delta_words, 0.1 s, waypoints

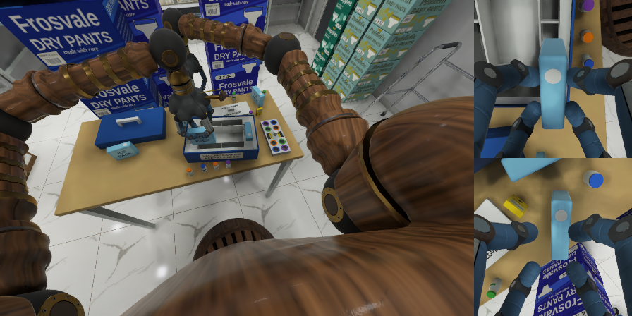R -225 534 706, 0 100 -1, -36 2 93, 54, tips 0 -37 178, 37 0 178, 0 36 179, -36 0 179. L -142 476 400, 6 100 0, 75 -5 -66, 43, tips 0 32 178, 31 0 179, 0 -31 179, -31 0 179. Base. Camera 673, 0 87 50, 100 0 0

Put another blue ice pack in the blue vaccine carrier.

R left 7 down 5 away 7 tipaway 1 open 1i500500500m500501500r499500500 L right 15 down 9 away 4 cw 1 tipright 1 close 14t500494497i490502496m498509496r510498496 B500499500
